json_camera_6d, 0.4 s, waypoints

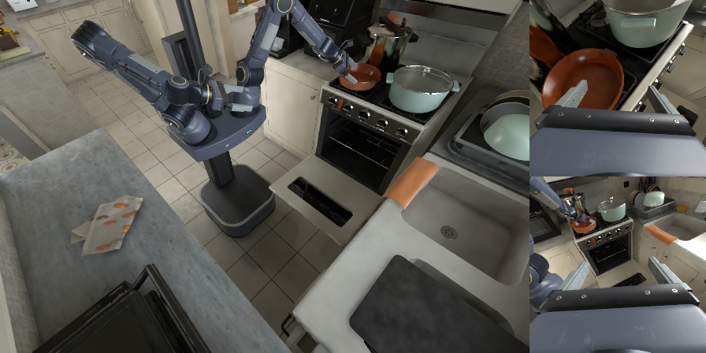R -75 -280 845, 90 -4 44, 32 75 -58, 110. L 464 -534 1219, 81 37 45, -16 88 -44, 110. Camera 1665, -6 -63 -77
{"right": {"position": [-0.075, -0.280, 0.845], "rotation": [0.309, -0.657, -0.688, 0.315, 0.753, -0.578], "gripper": 0.110}, "left": {"position": [0.464, -0.534, 1.219], "rotation": [0.558, -0.287, -0.779, -0.159, 0.884, -0.439], "gripper": 0.110}}

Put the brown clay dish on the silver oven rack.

{"right": {"position": [-0.074, -0.279, 0.845], "rotation": [0.308, -0.657, -0.688, 0.315, 0.753, -0.578], "gripper": 0.110}, "left": {"position": [0.487, -0.516, 1.240], "rotation": [0.564, -0.286, -0.775, -0.161, 0.882, -0.443], "gripper": 0.066}}
